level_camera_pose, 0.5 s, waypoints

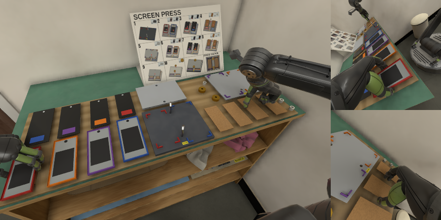R 337 421 447, 1 100 0, 94 -1 34, 61, tips 15 9 124, 23 85 126, 6 85 125, -10 40 67, -21 39 60. L -398 438 194, 1 100 0, -94 1 -34, 63, tips 15 -8 125, 24 -86 125, 6 -86 125, -10 -40 61, -21 -40 55. Base. Head -19 46. Camera 464, 0 72 70, 100 0 0
R584605362501600500594499534061t500500500i500500500m500500500r500500500l500500500 L401609298501600500406501466063t500500500i500500500m500500500r500500500l500500500 B500500500 E500500

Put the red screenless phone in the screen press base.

L405603300501600500406501466048t501480498i499511499m500511498r500499496l500498497
